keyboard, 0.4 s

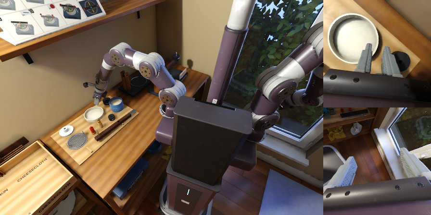R 567 596 628, -14 73 67, 72 -38 58, 94. L -455 758 813, -42 90 7, 13 -1 99, 24. Base. Camera 848, -1 71 70, 100 2 0

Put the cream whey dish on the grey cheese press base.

L> a13 f37 w3
